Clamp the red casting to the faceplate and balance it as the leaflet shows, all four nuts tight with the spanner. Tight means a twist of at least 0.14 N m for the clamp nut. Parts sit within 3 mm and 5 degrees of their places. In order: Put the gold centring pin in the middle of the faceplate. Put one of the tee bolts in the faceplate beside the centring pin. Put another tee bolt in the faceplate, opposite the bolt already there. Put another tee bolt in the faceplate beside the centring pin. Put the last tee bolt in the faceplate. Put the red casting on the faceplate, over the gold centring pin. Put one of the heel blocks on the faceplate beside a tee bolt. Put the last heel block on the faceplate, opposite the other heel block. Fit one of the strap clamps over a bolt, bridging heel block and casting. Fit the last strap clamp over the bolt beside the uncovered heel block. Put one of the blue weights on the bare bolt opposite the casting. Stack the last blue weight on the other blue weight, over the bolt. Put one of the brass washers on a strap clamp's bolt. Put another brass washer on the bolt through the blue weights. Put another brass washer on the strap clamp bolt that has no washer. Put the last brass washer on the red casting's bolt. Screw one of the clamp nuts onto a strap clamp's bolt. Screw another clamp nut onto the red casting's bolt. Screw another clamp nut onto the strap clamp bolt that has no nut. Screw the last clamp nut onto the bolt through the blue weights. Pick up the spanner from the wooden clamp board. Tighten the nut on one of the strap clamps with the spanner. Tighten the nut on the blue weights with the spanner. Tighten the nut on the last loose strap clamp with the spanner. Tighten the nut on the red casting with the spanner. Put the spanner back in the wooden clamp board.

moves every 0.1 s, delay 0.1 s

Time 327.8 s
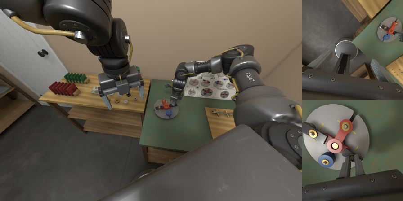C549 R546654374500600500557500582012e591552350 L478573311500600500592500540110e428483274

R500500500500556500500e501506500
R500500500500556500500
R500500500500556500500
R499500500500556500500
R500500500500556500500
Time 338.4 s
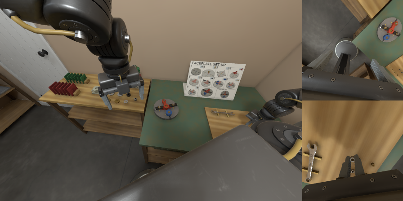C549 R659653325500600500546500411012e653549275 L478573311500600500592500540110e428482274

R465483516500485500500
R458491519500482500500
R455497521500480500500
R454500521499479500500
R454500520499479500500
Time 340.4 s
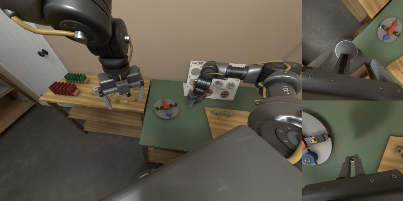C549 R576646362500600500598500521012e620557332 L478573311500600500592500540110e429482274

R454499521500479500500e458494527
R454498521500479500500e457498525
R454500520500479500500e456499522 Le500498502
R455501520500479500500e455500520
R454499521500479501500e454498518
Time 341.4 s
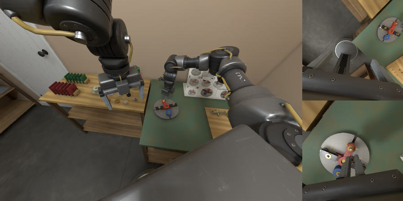C549 R531648383501600500559500581012e578554353 L478574311500600500592500540110e429483274

R499505501
hold
hold
hold
hold
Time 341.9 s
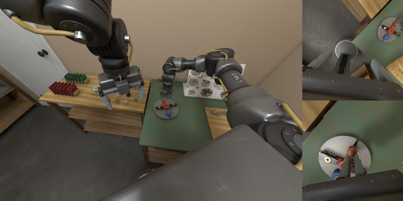C549 R529651384500600500557500582012e576556354 L478573311500600500592500540110e428482273

hold
R501500499
hold
hold
hold
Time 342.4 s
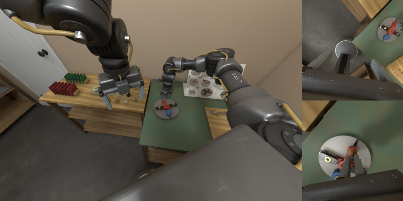C549 R530650383500600500557500582012e576556354 L478573311500600500592500540110e429482273

R499500501
R498502502
R497503502
R496503502
R496503502
R498503501
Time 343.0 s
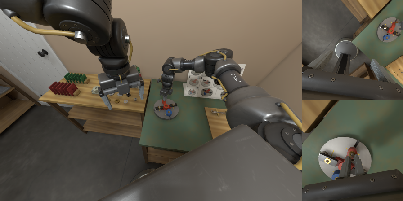C549 R529651384500600500557500582012e575557354 L478573311500600500592500540110e429482273

R500503501
R500503500
R500503500
R500503500
R500502500
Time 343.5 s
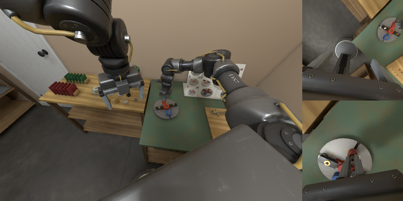C549 R528653384500600500557500582012e574558354 L478573311500600500592500540110e428482273

hold
hold
R500501499500521499500
R500501499500542499500
R500501499500555499500
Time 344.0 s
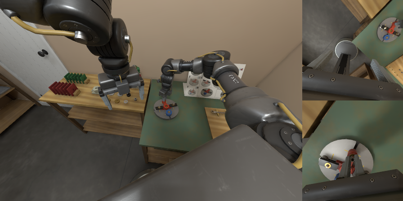C549 R528654385500600500564500577012e574559354 L478573311500600500592500540110e429482274

R500501500500556500500
R501501500500556500500e500504500
R501501500500556500500
R501501500500556500500e499501501
R501501500500556499500e499499500
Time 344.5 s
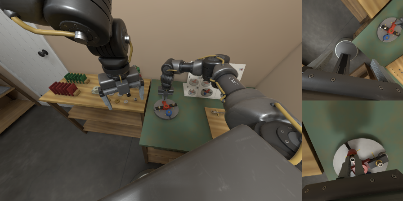C549 R528654385500600500599500484012e575562353 L478574311500600500592500540110e429483274

R501501500500556499500
R501501499500555499500e499499500
R501501499500555500500
R501501499499556500500e500498500
R501501499499556500500
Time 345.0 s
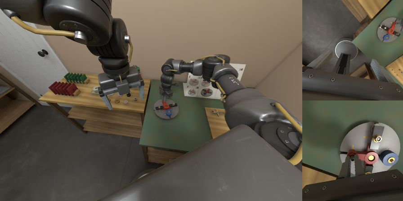C549 R528654385500600500544500410012e575562353 L478573311500600500592500540110e429482274

R501501499499556500500e500501500
R500501499499556500500e498499501
R500501499499556500500
R500501499499556499500e498501500
R500501499500553500500e500500500
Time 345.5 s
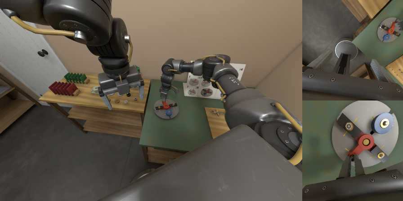C549 R528654385499600500452500412012e575562353 L478573311500600500592500540110e429482273

R500501499500535500500
hold
R500501499499503500500
hold
hold
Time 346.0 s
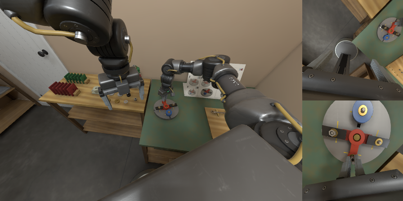C549 R528654385500600500421500439012e575562353 L478574311500600500592500540110e429483274

R500501499500499500510
R500501499500499500509
hold
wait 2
R500499500
R500499500500488500500
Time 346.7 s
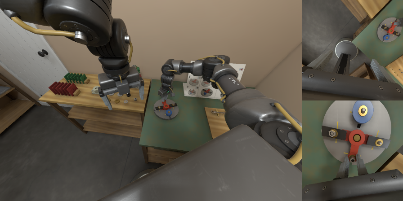C549 R528654384500600500421500439021e575563353 L478574311500600500592500540110e429483273

R500499500500465500500
R500500500500447500500
R500500500500440500500e496488502
R500499500500439500500
R499499500500438500500
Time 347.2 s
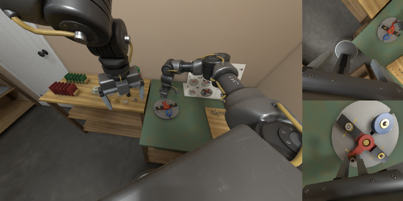C549 R528654384500600500469500405021e574560354 L478574311500600500592500540110e429483274

R500500499500439500500
R500500500500439500500e494486501
R500499500500439500500
R500499500500439500500
R500500500500440500500
